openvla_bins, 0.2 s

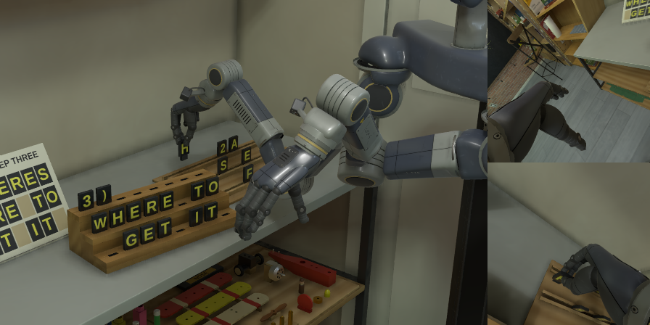R -157 -59 2105, -8 91 41, -73 -33 59, 3, tips 15 36 124, 24 53 126, 6 55 125, -10 41 57, -22 41 52. L 49 101 1370, -2 93 36, 91 -13 39, 96, tips 15 12 123, 21 -106 124, 4 -106 125, -13 -107 122, -28 -104 102. Base. Camera 843, 2 -93 -36

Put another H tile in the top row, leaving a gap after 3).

117 134 94 129 131 129 0 128 128 128 128 128 128 128 128 128 128 130 127 128 128 128 128 128 128 128 128 128 255 128 128 128 128 128 128 128 128 128 128 128 128 128 128 128 128 128 128
